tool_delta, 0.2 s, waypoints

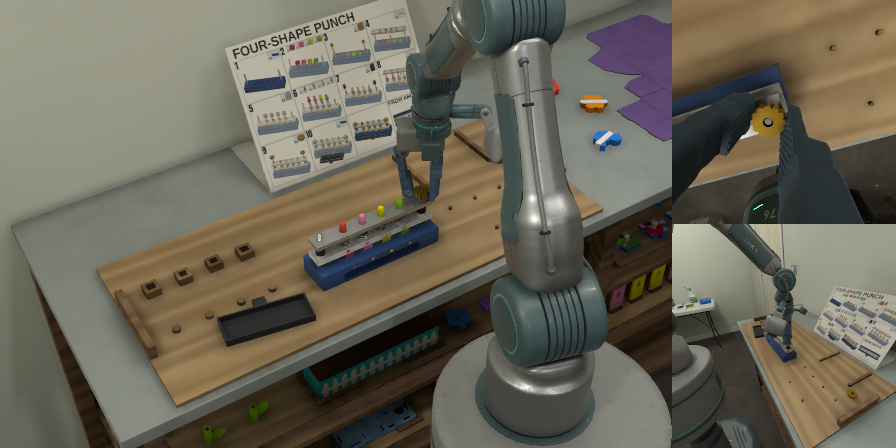R 132 1060 1341, 0 100 0, 100 0 -7, 28. Base. Camera 1174, -2 65 76, 100 4 0

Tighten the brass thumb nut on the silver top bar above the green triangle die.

R493498500501501561472 B500500500
